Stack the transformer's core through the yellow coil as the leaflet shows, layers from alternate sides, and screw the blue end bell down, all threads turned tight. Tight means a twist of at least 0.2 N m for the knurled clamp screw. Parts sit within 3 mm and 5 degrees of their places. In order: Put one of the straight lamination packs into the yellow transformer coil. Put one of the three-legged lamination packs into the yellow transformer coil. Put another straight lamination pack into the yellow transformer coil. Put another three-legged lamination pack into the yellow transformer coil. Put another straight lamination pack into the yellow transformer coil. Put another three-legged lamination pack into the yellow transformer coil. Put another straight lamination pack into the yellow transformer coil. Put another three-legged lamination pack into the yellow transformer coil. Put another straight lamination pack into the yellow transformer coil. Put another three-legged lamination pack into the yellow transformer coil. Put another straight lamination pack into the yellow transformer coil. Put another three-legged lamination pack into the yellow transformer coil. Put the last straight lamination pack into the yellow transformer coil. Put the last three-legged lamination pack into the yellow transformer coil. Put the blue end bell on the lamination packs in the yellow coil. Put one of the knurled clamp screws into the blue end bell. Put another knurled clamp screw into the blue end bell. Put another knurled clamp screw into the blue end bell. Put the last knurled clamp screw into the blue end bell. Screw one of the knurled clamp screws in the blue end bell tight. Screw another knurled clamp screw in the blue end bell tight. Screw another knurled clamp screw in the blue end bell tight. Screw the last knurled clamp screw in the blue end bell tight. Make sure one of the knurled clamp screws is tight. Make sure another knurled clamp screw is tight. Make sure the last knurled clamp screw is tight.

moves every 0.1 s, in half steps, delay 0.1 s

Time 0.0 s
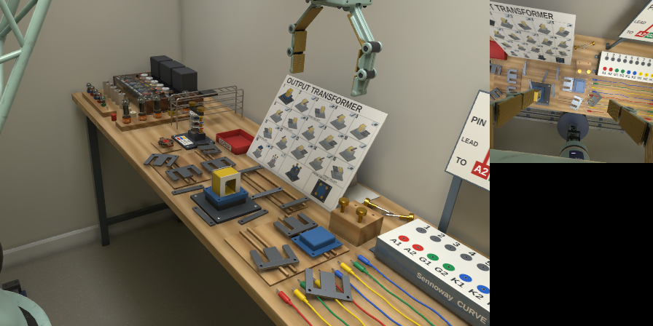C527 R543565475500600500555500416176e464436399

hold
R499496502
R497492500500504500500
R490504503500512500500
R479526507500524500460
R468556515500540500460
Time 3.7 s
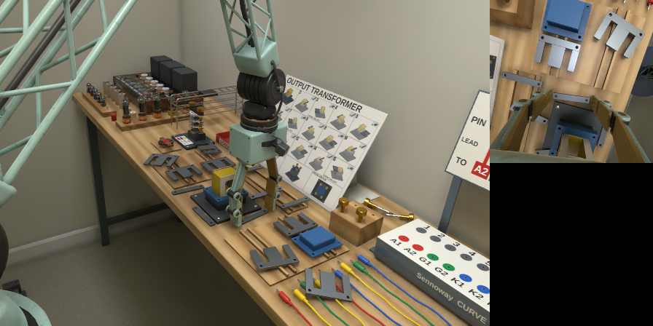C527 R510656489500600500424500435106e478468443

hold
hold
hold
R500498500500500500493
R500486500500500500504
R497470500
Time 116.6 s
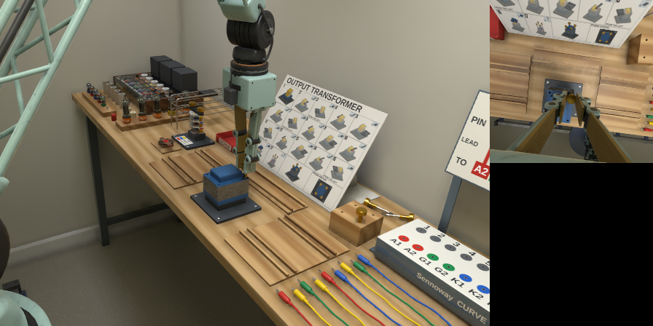C527 R504628503501600501554500416028e463454436

hold
R501496498
R501484498
R501470498
R505458497
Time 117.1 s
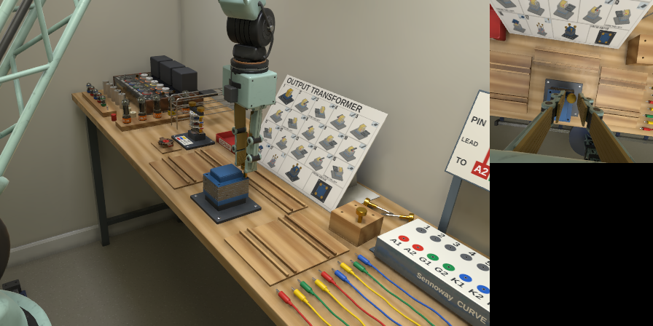C527 R504625503501600501554500416034e462454435

R519456489
R547462476
R574472461499500502503
R599482448
R614488439
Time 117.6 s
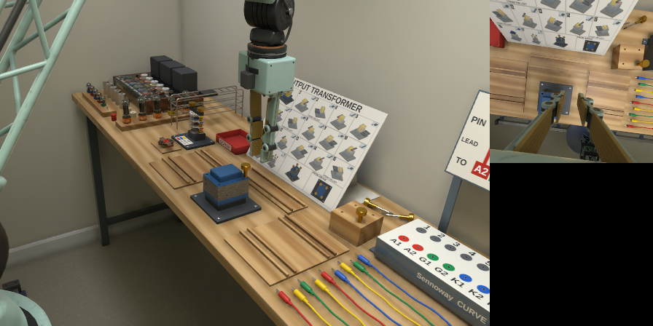C527 R513616499501600501554500416034e464450428

R621496437500500500500
R622504435
R622508435
R619514436
R617524439
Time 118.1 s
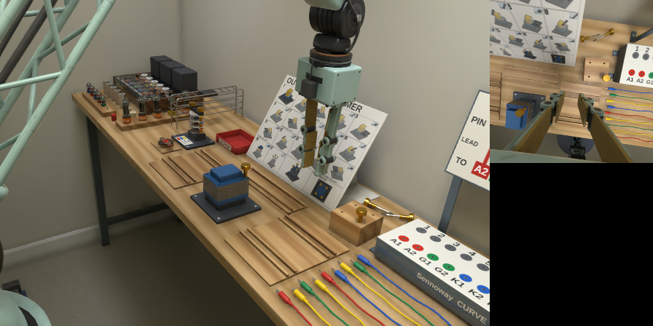C527 R548615480499600501555502416037e482453419

R610534444497500498500
R591542452
R567546463
R538542481
R515532494
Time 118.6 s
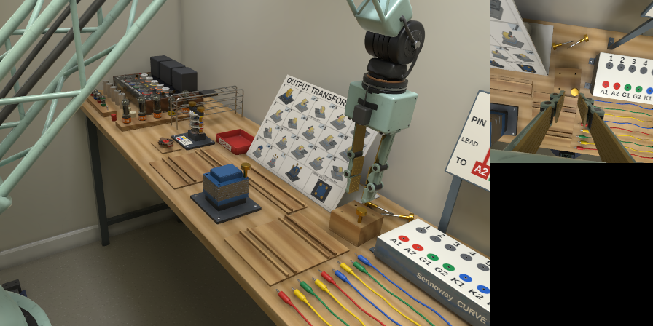C527 R572625468498600501555502416037e500463414

R503518500
hold
hold
hold
R500508500
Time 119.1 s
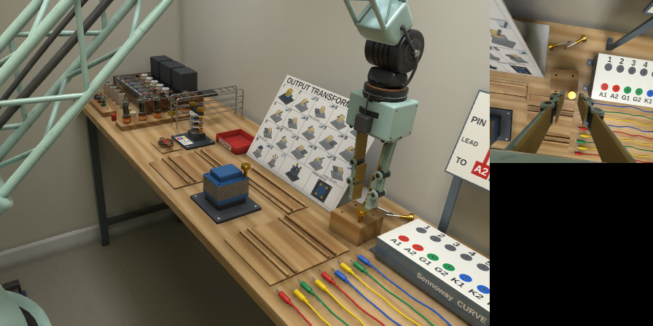C527 R573628467499600500555500416037e502465415

R503518500500500497500
R503530500
R502534501
R500528500
R500518500
